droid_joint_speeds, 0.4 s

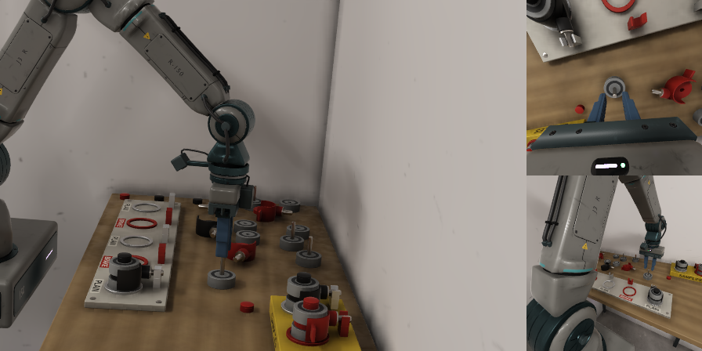R joints 3 23 -7 109 3 48 -5, 524 -66 72, 1 0 -100, 11 99 0, 28. Torso joints 463. Camera 534 -1403 543, 4 97 -24, 100 -2 8

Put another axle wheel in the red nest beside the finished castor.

[0.01, 0.10, 0.01, 0.04, 0.02, -0.14, -0.01, 0.74, 0.000]
